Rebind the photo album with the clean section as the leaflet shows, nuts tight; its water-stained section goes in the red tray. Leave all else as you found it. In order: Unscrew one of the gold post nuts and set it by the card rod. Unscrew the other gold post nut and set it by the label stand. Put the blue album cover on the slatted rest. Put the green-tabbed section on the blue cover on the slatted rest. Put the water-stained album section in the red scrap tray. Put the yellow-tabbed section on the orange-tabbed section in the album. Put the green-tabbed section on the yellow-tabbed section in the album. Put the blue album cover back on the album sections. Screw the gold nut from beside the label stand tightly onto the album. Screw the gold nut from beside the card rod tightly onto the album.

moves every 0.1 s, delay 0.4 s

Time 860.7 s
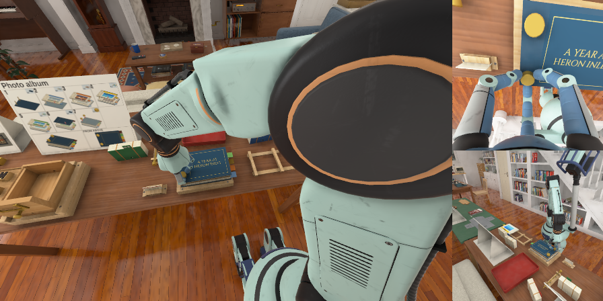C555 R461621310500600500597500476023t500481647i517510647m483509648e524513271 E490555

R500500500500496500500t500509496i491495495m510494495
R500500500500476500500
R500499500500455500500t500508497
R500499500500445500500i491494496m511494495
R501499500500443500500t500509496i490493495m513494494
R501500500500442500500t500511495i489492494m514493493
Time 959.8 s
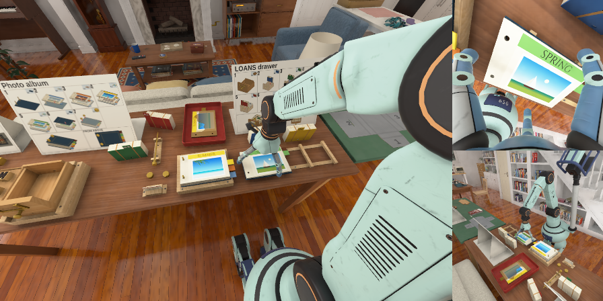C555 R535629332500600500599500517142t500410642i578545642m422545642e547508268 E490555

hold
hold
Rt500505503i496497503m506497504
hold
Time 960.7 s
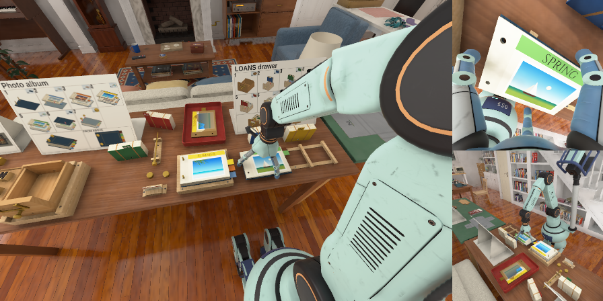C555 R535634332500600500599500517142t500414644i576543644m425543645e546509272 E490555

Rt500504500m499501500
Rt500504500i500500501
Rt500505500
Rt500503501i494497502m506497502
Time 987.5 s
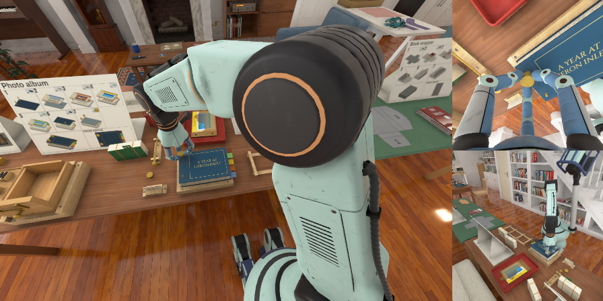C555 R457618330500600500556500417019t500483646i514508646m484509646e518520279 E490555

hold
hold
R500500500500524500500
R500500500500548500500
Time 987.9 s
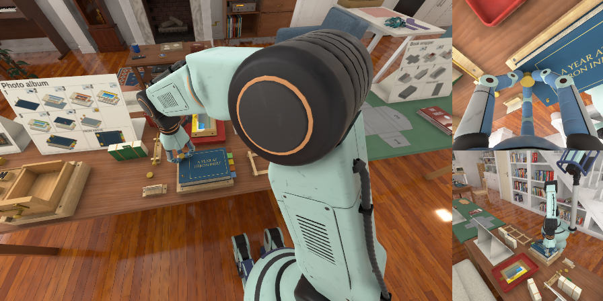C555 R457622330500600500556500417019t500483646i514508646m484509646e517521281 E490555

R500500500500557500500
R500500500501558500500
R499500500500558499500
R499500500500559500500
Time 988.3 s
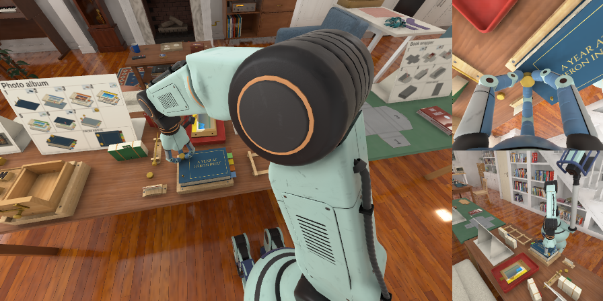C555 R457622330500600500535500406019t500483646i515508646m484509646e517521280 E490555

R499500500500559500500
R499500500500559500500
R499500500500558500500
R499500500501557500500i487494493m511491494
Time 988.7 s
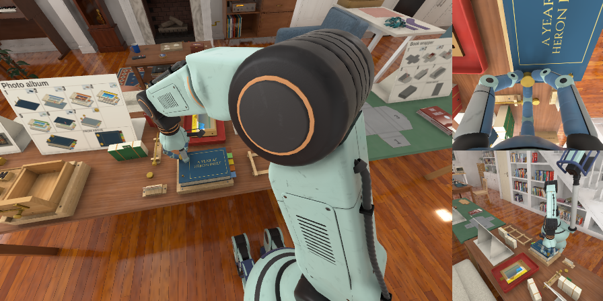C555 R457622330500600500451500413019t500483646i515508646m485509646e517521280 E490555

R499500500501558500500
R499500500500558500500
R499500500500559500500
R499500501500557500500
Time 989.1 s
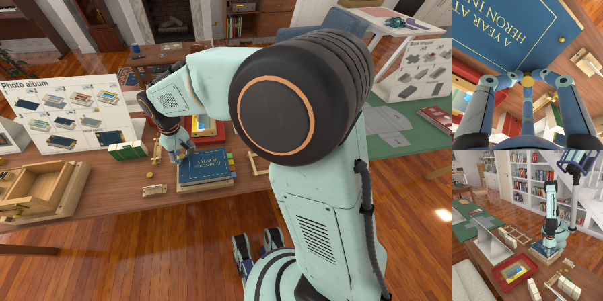C555 R457622330500600500402500482019t500483646i515507646m485509646e517521280 E490555

R499500501500558500500i488495495
R500500501500559500500
R500500501501558500500
R500500501501557500500
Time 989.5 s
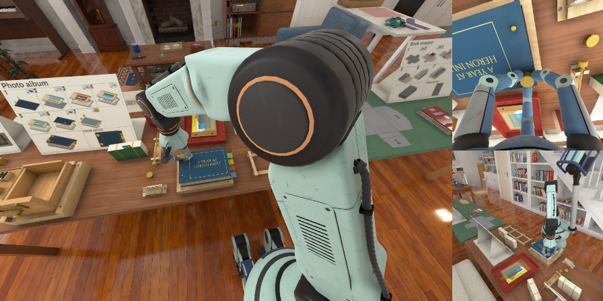C555 R457622330500600500423500564019t500483646i514508646m484508646e517521280 E490555

R500500501500557500500
R500500501500557500500
R500500501500557499500
R500500500500559499500
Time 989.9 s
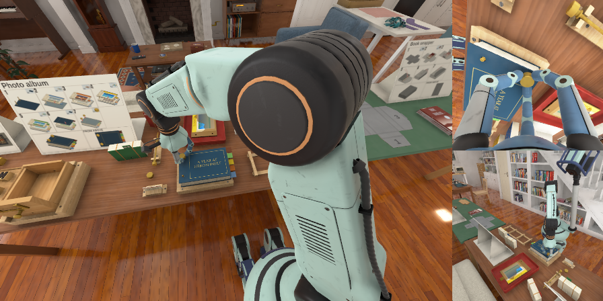C555 R457622330500600500500500600019t500483646i514508646m484508646e517521280 E490555

R500500500501559500500
R500500500501559500500
R500500500500558500500
R500500500500553499500
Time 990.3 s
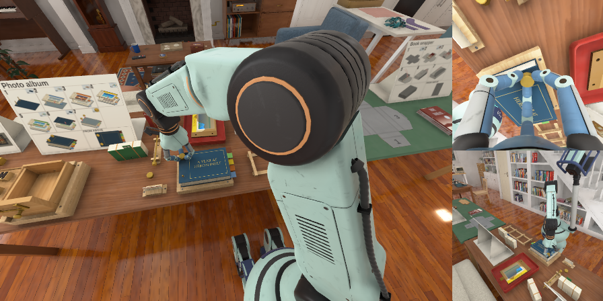C555 R457622331500600500576500565019t500483646i514508646m484508646e517521281 E490555

R500500500500534499500
hold
R500500500500502500500i489493494m513491493
hold
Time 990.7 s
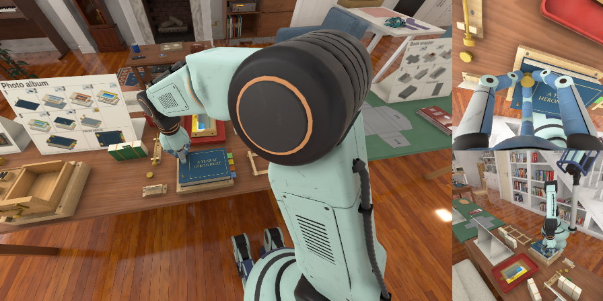C555 R457622331500600500599500484019t500483646i514509646m484509646e517521281 E490555

hold
Rt500508497i491495496m510493495
Rt500503499i497498499m503498499
Rt500499500i501501500m499501500
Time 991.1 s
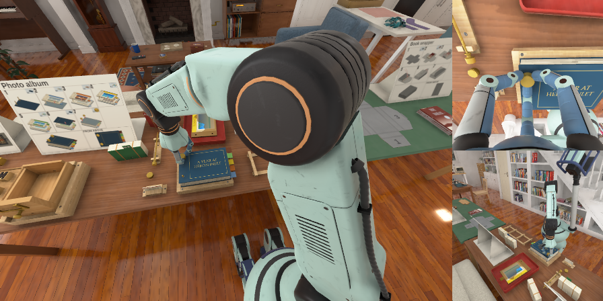C555 R457622331500600500593500464019t500483646i514508646m484509646e517521281 E490555

Rt500497500i503502500m497502500
Rt500495500i504502500m496502500
hold
Ri503502500m499501500
Rt500498500i502501500
R500500500500496500500i502501500
R500500499500476500500
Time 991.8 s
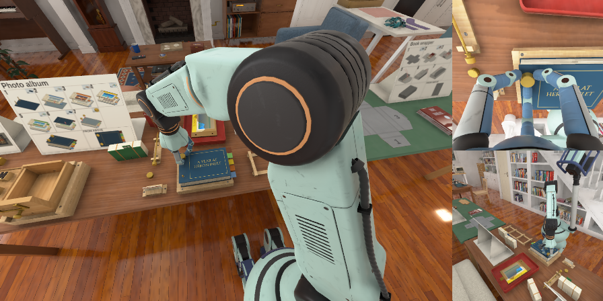C555 R457622331500600500593500465027t500479646i517510647m480511646e517521281 E490555

R500500499500454500500m499500500
R500499499500444501500
R500500500499442501500
R500500500499443500500
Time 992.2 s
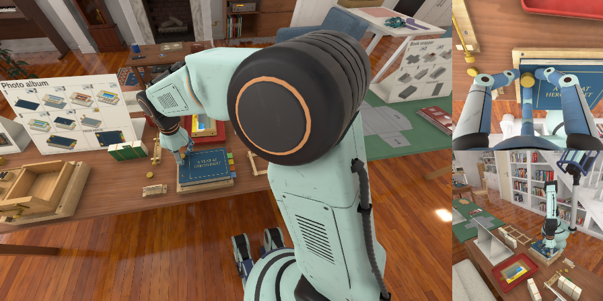C555 R457622330500600500596500471031t500476646i520512647m480512647e517521281 E490555

R500500500500442500500
R500500500500441500500
R500500500500442500500
R500500500499441500500
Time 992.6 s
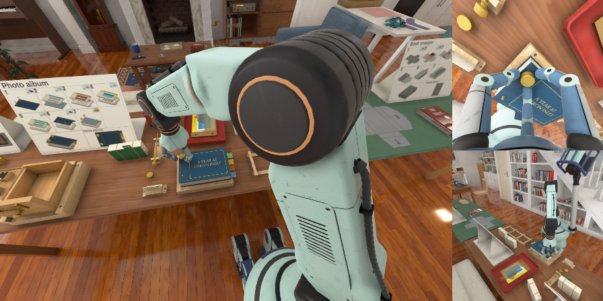C555 R457622330500600500586500551032t500476646i520512647m479512647e517521280 E490555

R500500500499441500500
R500500500499443500500
R500500500500443500500
R500500500500442501500
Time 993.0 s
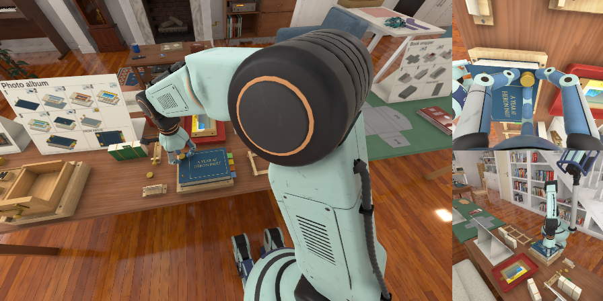C555 R457622330500600500516500599032t500476646i520512647m479512647e517521280 E490555

R500500500499442500500
R500500500499442500500
R500501500500442500500
R500500500500442500500
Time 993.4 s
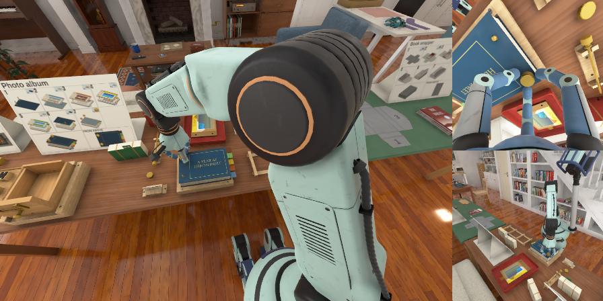C555 R457622330500600500435500576032t500476646i520512647m479512647e517521280 E490555

R500500500500441500500
R500500500499442500500
R500500500499442500500
R500500500500442500500
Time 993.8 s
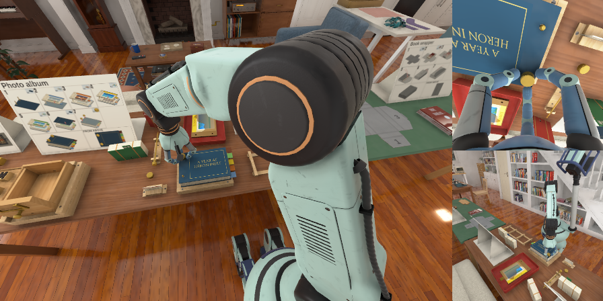C555 R457622330500600500400500499032t500476646i520512647m479512647e517521280 E490555

R500500500500442501500
R500500500500442501500
R500500500500443500500
R500500500500443500500
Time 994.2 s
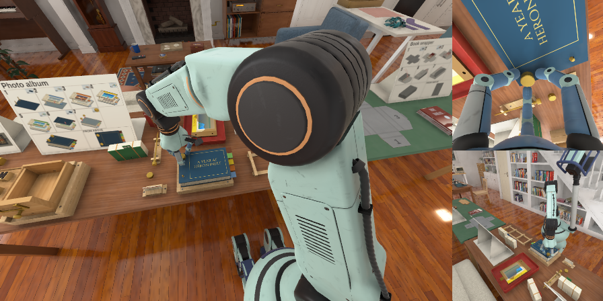C555 R457622330500600500436500423032t500476646i520512647m479512647e517521280 E490555

R500500500499445500500t500505500i496497500m505498500
R500500500500466500500
Ri496497500
R500500500500498500500t500505500i495498500m505497500
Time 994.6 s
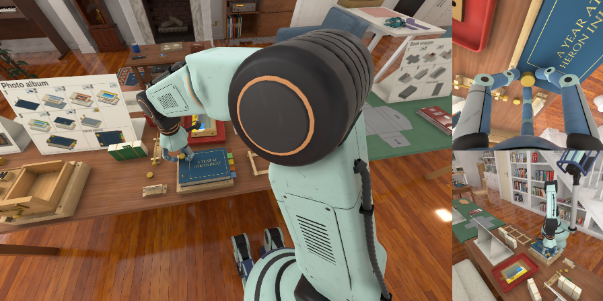C555 R457622330500600500518500402032t500476646i520512647m479512647e517521280 E490555

Rt500505500i495498500m504497500
Rt500501499i498499499m501499499
Rt500504497i494496496m506497496
Rt500508495i489493493m512494493
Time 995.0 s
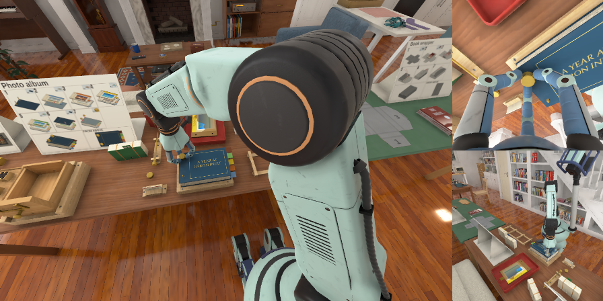C555 R457622330500600500556500417023t500481647i517509647m483510647e517521280 E490555

R500500500500504500500t500511495i486492492m514492492
R500499500500525500500
R500499500500547500500
R500499500501557500500m513493494
R500499500501560500500
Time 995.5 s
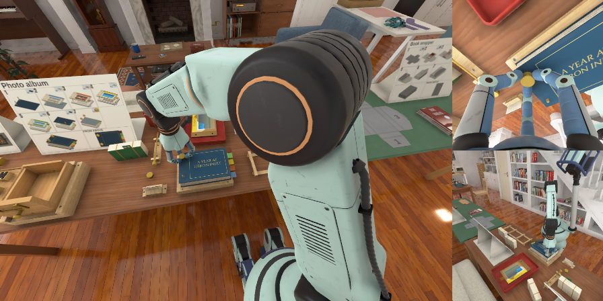C555 R457622330500600500557500418020t500482646i516509646m484509646e517521280 E490555

R500499500500559500500
R500499500500560500500
R500499500500561499500
R500499500500560500500
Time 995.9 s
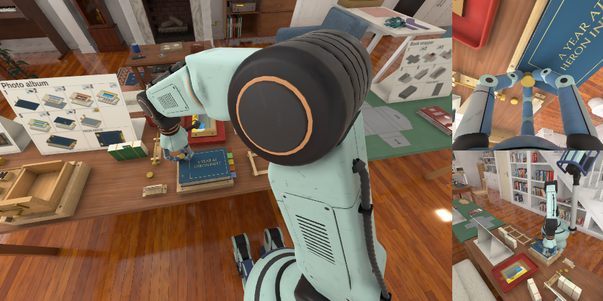C555 R457622330500600500501500400019t500483646i516508646m485509646e517521280 E490555

R500499500500560500500
R500499500500559500500
R500499500500558500500
R500499500500559500500
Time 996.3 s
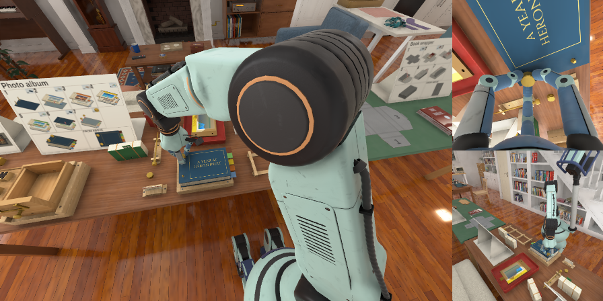C555 R457622330500600500423500436019t500483646i516508646m486509646e517521280 E490555

R499499500500559500500
R499499500500559500500i485494493m511492494
R499499500501558500500
R499499500501559500500
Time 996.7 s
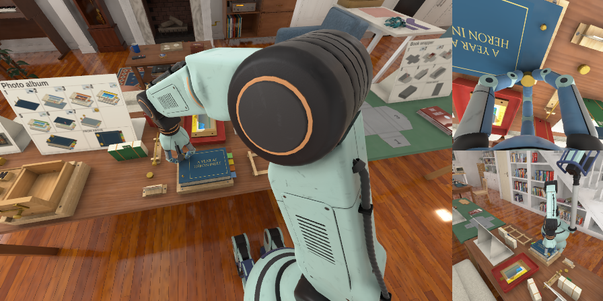C555 R457622330500600500402500520019t500482646i516508646m486508646e517521280 E490555

R500499500500559500500i487494493m513494493
R500499500500560500500
R500499500500559500500
R500499500501559500500
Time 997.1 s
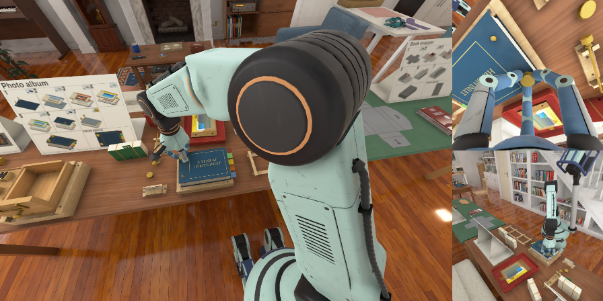C555 R457622330500600500454500589019t500482646i515508646m485507646e517521280 E490555

R500499500501559499500
R500499500500559500500
R500499501500559500500
R500499501501555500500
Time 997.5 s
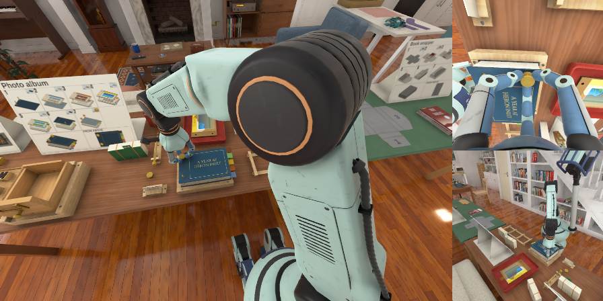C555 R457622330500600500541500591019t500482646i515508646m485508646e517521280 E490555

R500499500501535500500
R500499500500512500500i488492494
hold
hold
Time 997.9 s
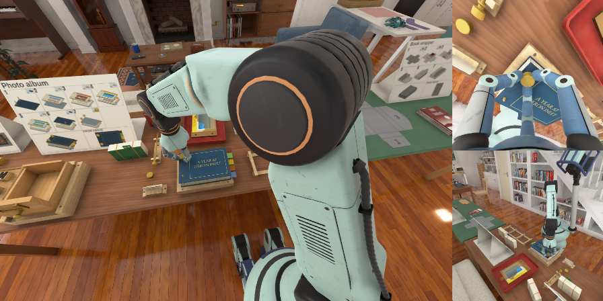C555 R457622330500600500597500526019t500483646i515508646m485508646e517521281 E490555

Rt500505498i493496497m507497497
Rt500501500i499500500m501500500
Rt500498500i502501500m498501500
Rt500496500i504502500m497502500
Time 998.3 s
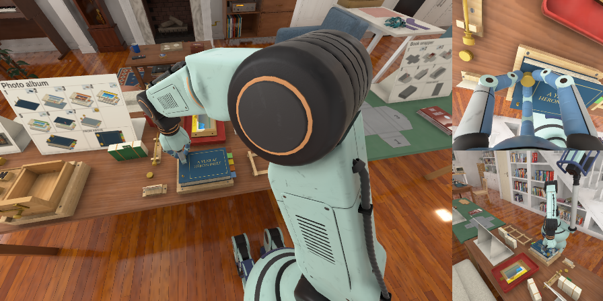C555 R457622330500600500600500495019t500483646i515508646m485508646e517521281 E490555

Rt500496499i504502499m497502499
hold
Rt500498500m498501500
Ri501501500m498501500
R500500500500487500500t500499501
R500500500500463500500
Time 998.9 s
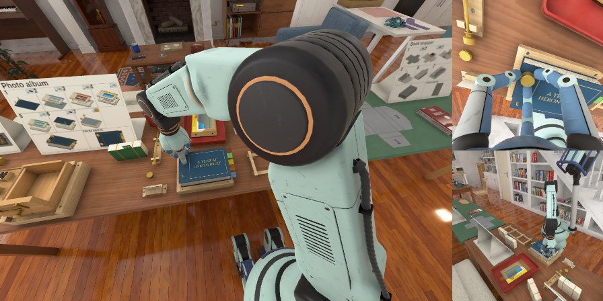C555 R457622330500600500600500496027t500478646i519511646m481510646e517521280 E490555

R500500500500447500500
R500500500500441500500
R500500500499441500500
R500500500499442500500
R500501500499440500500
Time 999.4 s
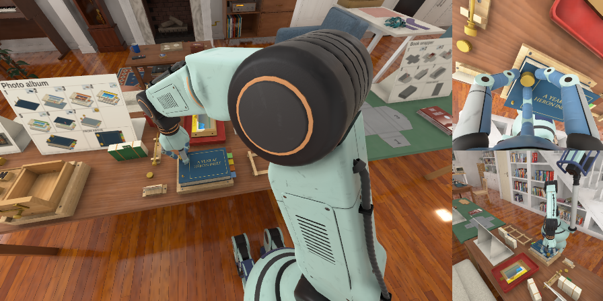C555 R457622330500600500598500520031t500477647i520512646m479511646e517521280 E490555

R500500500500441501500
R500500500500440501500
R500500500500442500500
R500500500499440500500
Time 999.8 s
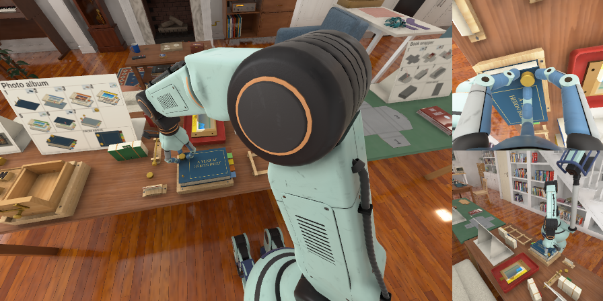C555 R457622330500600500545500589031t500476647i520512646m479512646e517521280 E490555

R500500500499441500500
R500500500500441500500
R500500500500441500500
R500500500500440500500
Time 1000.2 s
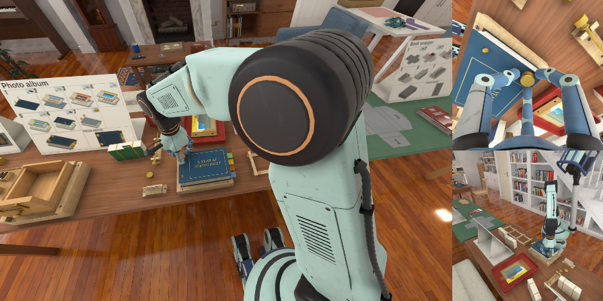C555 R457622330500600501459499591031t500476647i520512646m479512646e517521280 E490555

R500500500500441500500
R500500500499440500500
R500500500499441500500
R500500500500441500500
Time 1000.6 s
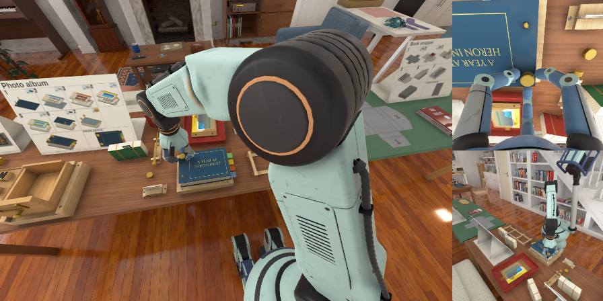C555 R457622330500600500403500526031t500476647i520512646m479512646e517521280 E490555

R500500500500441500500
R500500500500441500500
R500500500500441501500
R500500500499440501500
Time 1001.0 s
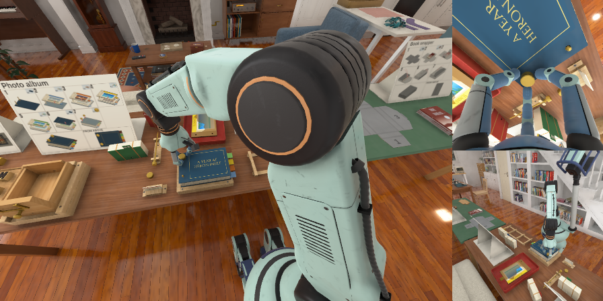C555 R457622330500600500419500441031t500476647i520512646m479512646e517521281 E490555

R500500500499440500500
R500500500500454500500t500505500i497498500m504498500
R500500500500478500500
Rt500505500
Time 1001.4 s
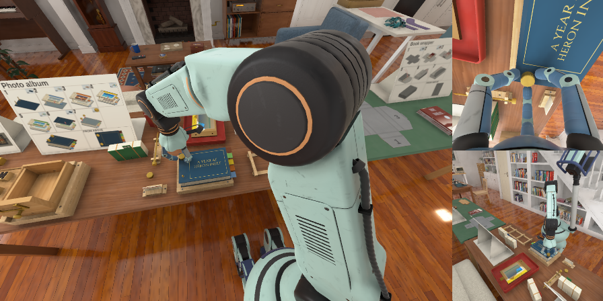C555 R457622330500600500495500400031t500476647i520512646m479512646e517521280 E490555

Rt500505500i497498500m504498500
Rt500500499i497498500m504498500
Ri497498500m504498500
Rt500504499i498499499m502499499
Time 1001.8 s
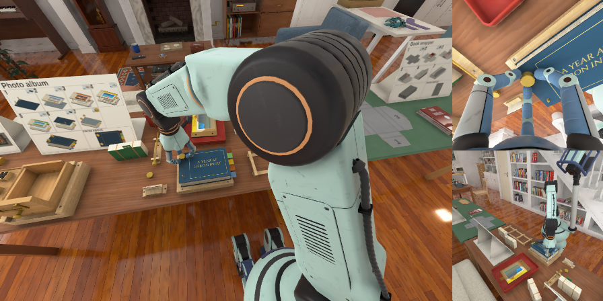C555 R457622330500600500556500417026t500480647i518511646m481510646e517521281 E490555

Rt500509497i494497497m507496496
Rt500513495i489494494m512493493
Rt500513494i487493493m513492492
R500500500500513500500t500512495m513492493
R500499500501537500500
R500499500501554500500
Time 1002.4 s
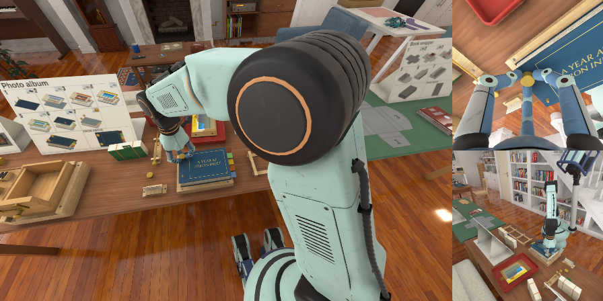C555 R457622330500600500556500417020t500482647i516509646m484509646e517521280 E490555

R500499499500559500500
R500499499500559500500
R500500500500559500500
R500500500500559500500i486495493m511490493
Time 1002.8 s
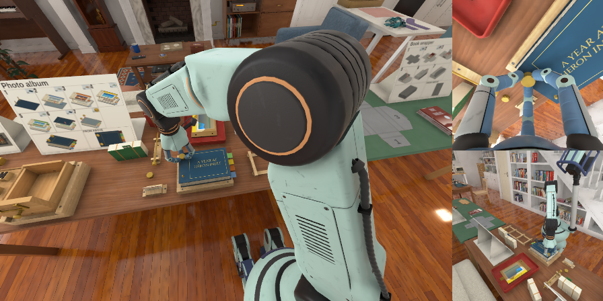C555 R457622330500600500523500403019t500484646i516508646m485510646e517521280 E490555

R500499500500560499500
R499499500500560499500
R499500500500558500500
R499499500501560501500
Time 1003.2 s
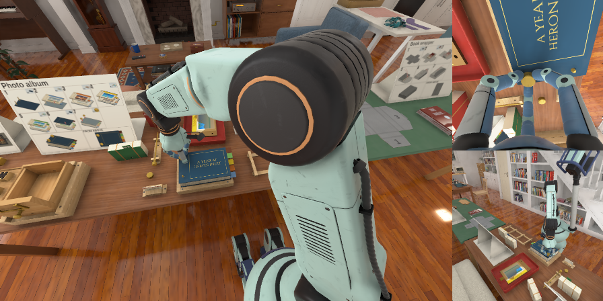C555 R457622330500600500440500420019t500484646i516508646m486510646e517521280 E490555

R499499500501560500500
R499500501500560500500
R499500501500559500500
R499500501501560500500
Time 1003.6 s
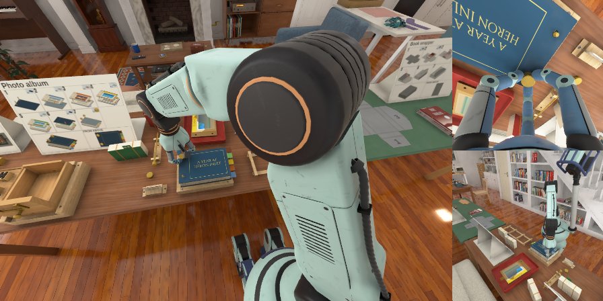C555 R457622330500600500400500497019t500483647i516508646m485509646e517521281 E490555

R499500501501559500500
R500500501501560500500
R500500501501560500500t500511495i486496494m511489493
R500500501501559500500
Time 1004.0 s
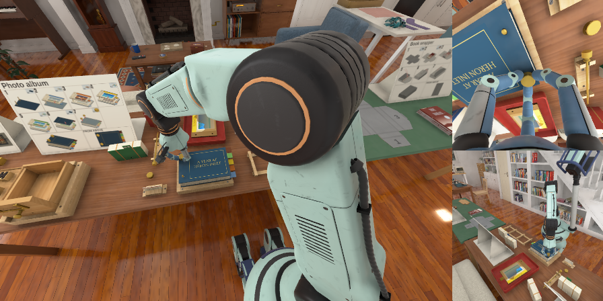C555 R457622330501600500435501576019t500483647i516508646m485509646e517521281 E490555

R500500501501560500500
R500500501501559500500
R500500501501559500500
R501500501501560499500
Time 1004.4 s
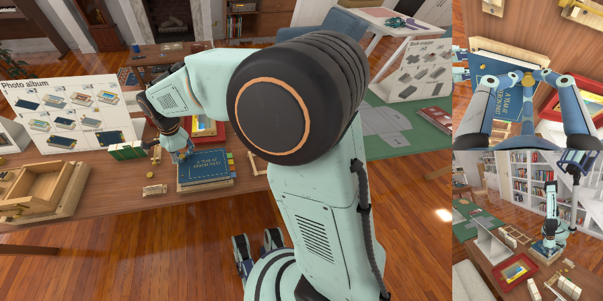C555 R457622330501600499519500598019t500483646i515509646m485509646e517521281 E490555

R501500500501560499500
R500500500501545500500
R500500500500522500500i488494494m512490493
hold
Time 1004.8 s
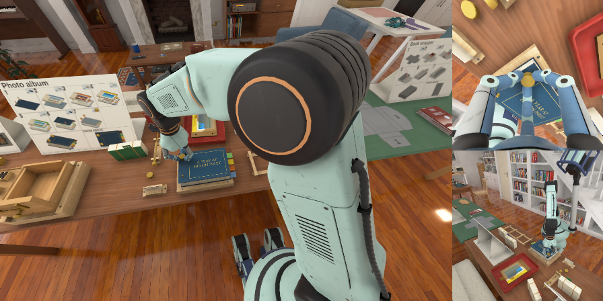C555 R457622330500600500589500546019t500483647i515509646m484508646e517521281 E490555

hold
Rt500508497i491496496m509492495
Rt500503499i497499499m503497499
Rt500499500i501501500m499501500
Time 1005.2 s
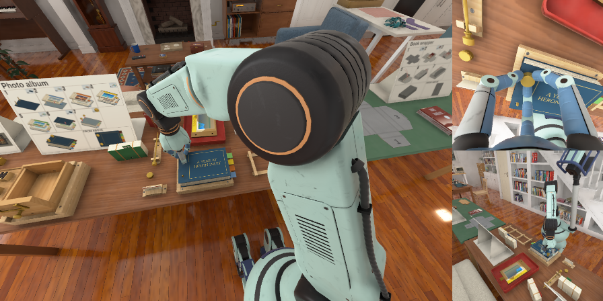C555 R457622330500600500600500495019t500483647i515509646m484509646e517521281 E490555

Rt500497500i503502500m497502500
Rt500495500i504502500m496503500
Rt500494499i505503500m495503500
Rm495503500
Rm496502500
R500500500500496500500t500500501i503501500
R500500500500475500500t500501500m500500501
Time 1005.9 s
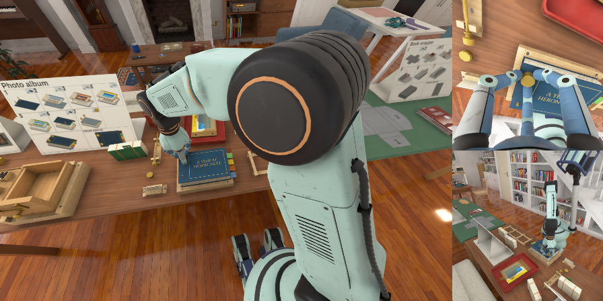C555 R457622330500600500600500495025t500480647i517510646m482510646e517521281 E490555

R500500500500453500500i502501501m501499500
R500500500500442500500i500500501m502499500
R500500500500441500500i498499500
R500500500499441501500i498499500
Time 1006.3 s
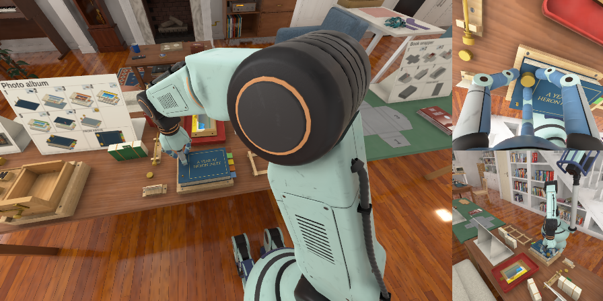C555 R457622330500600500600500498034t500475646i521512646m478513646e517521281 E490555

R500500500499441500500
R500500500500441500500
R500500499500441500500i498496499
R500500499499440500500i498494498
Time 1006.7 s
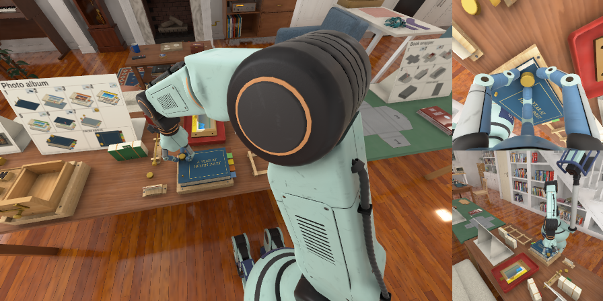C555 R457622330500600500572499569033t500477646i522513647m479512647e517521280 E490555

R500500500499441500500i498497499
R500500500499441500500i499500500
R500500500499441500500i500501500
R500500500500441500500
